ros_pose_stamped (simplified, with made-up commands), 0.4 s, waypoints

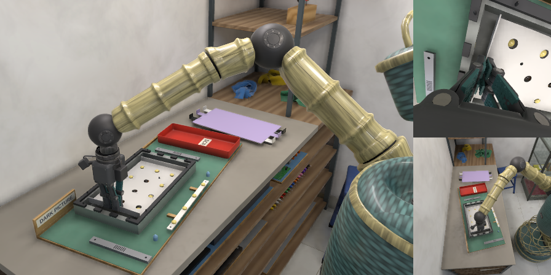R 780 130 58, 0 1 -100, 21 -98 -1, 1. Camera 29 712 741, 52 -72 -46, -80 -59 1
pose: {position: {x: 0.7796, y: 0.1297, z: 0.0583}, orientation: {x: -0.994, y: -0.108, z: -0.002, w: 0.004}}
gripper: {position: 0.0014}

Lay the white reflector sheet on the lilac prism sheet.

pose: {position: {x: 0.7928, y: 0.0671, z: 0.1998}, orientation: {x: -0.994, y: -0.108, z: -0.002, w: 0.004}}
gripper: {position: 0.0000}
